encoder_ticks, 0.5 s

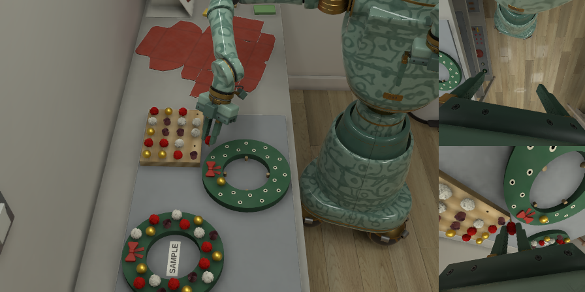R joints 86 84 -90 106 84 -69 70, 498 -500 109, 39 -14 -91, 35 94 0, 18. L joints 132 19 -94 118 150 -100 126, 348 28 311, 0 0 -100, 0 100 0, 110. Torso joints 259. Base. Camera 1393 -209 1105, -65 -19 -74, -28 96 0
3024,3006,1028,3253,3005,1260,2840,18,3551,2267,982,3389,3752,915,3486,110,259,0,0,2048

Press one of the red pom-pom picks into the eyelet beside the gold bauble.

3078,2778,993,3062,3022,1229,2870,12,3547,2267,981,3388,3748,916,3485,110,260,0,0,2048
